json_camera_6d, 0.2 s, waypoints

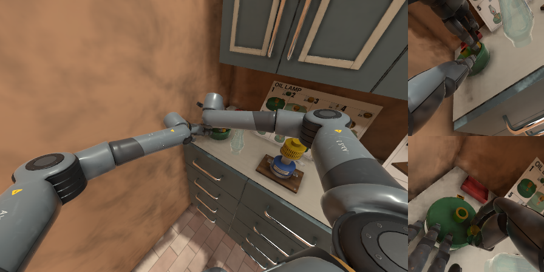R 104 -44 750, 2 73 68, 73 -47 49, 21, tips 16 27 124, 25 64 125, 6 64 125, -13 40 67. L -25 29 737, 7 69 72, -62 59 -51, 29, tips 58 -103 74, 34 -144 95, 6 -152 102, -22 -144 97. Base. Head -16 41. Camera 533, 0 -75 -66
{"right": {"position": [0.104, -0.044, 0.750], "rotation": [-0.682, -0.489, 0.544, 0.731, -0.474, 0.490], "gripper": 0.021, "thumb": [0.016, 0.027, 0.124], "index": [0.025, 0.064, 0.125], "middle": [0.006, 0.064, 0.125], "ring": [-0.013, 0.040, 0.067]}, "left": {"position": [-0.025, 0.029, 0.737], "rotation": [0.781, 0.414, -0.469, -0.622, 0.594, -0.511], "gripper": 0.029, "thumb": [0.058, -0.103, 0.074], "index": [0.034, -0.144, 0.095], "middle": [0.006, -0.152, 0.102], "ring": [-0.022, -0.144, 0.097]}, "base": [0.000, 0.000, 0.000], "head": [-0.277, 0.718]}

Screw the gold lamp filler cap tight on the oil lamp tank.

{"right": {"position": [0.103, -0.045, 0.754], "rotation": [-0.350, -0.624, 0.699, 0.936, -0.256, 0.240], "gripper": 0.004, "thumb": [0.020, 0.058, 0.112], "index": [0.024, 0.050, 0.120], "middle": [0.006, 0.049, 0.118], "ring": [-0.013, 0.040, 0.064]}, "left": {"position": [-0.030, 0.041, 0.744], "rotation": [0.785, 0.404, -0.470, -0.619, 0.550, -0.561], "gripper": 0.014, "thumb": [0.058, -0.104, 0.074], "index": [0.033, -0.144, 0.095], "middle": [0.006, -0.133, 0.119], "ring": [-0.022, -0.145, 0.097]}, "base": [0.000, 0.000, 0.000], "head": [-0.277, 0.718]}
